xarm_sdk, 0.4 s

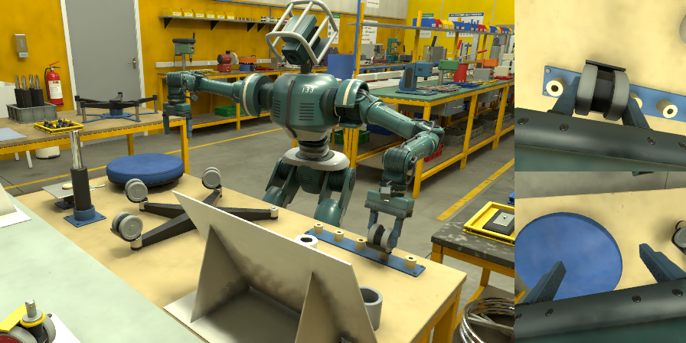R 342 -399 209, 0 0 -100, 0 100 0, 110. L 518 492 70, 20 -3 -98, -17 -99 -1, 53. Base. Camera 1502 742 556, -80 -52 -30, -55 84 1
right.set_servo_cartesian([341.8, -398.5, 209.5, -180.0, 0.0, 179.9])
right.set_gripper_position(850)
left.set_servo_cartesian([517.9, 492.0, 69.8, -179.7, -11.9, -9.9])
left.set_gripper_position(410)
base.move(0.0, 0.0, 0.0)

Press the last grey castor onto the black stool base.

left.set_servo_cartesian([513.6, 462.4, 104.9, -179.7, -12.4, -9.9])
left.set_gripper_position(333)
base.move(-0.1, 0.0, 0.0)
